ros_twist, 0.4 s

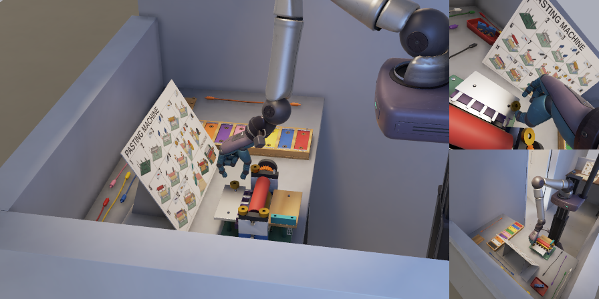R 516 -10 118, 0 0 -100, 100 -1 0, 22, tips 15 21 124, 15 72 125, 7 43 74, -10 40 66, -22 39 59. Base. Camera 221 1437 1156, 18 -82 -54, -98 -20 -3

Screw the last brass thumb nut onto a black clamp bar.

twist: {linear: {x: -0.002, y: 0.000, z: -0.059}, angular: {x: 0.00, y: 0.00, z: 0.00}}
gripper: {position: 0.022}
thumb: {thumb_x: 0.000, thumb_y: 0.000, thumb_z: 0.000}
index: {index_x: 0.000, index_y: 0.000, index_z: 0.000}
middle: {middle_x: 0.000, middle_y: 0.000, middle_z: 0.000}
ring: {ring_x: 0.000, ring_y: 0.000, ring_z: 0.000}
little: {little_x: 0.000, little_y: 0.000, little_z: 0.000}
cmd_vel: {linear: {x: 0.000, y: 0.000}, angular: {z: 0.000}}
